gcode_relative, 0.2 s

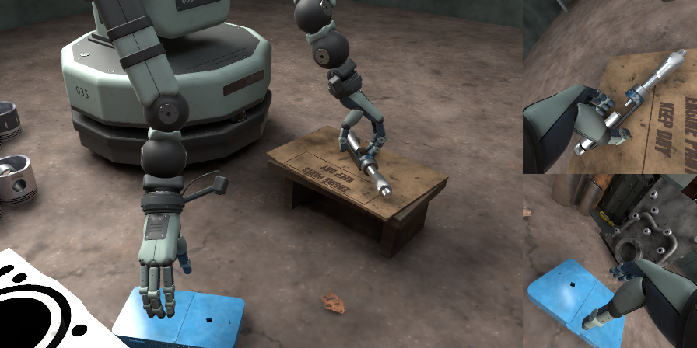R 525 -464 82, 20 1 -98, 49 -87 9, 81, tips 12 -11 103, 18 89 104, 3 89 106, -10 90 102. L 572 -19 149, 2 -32 -95, -71 -67 21, 47, tips 13 -8 104, 18 -67 105, 3 -70 105, -10 -67 103. Camera 970 -806 624, -54 66 -53, 77 64 0

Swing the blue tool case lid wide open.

T2 G91 G1 X0.0 Y0.0 Z0.0 A0.0 B0.0 C0.0 S46.5
T2 M100 (thumb) 0.0 -1.0 -0.6
T2 M100 (middle) 0.6 1.9 -0.1
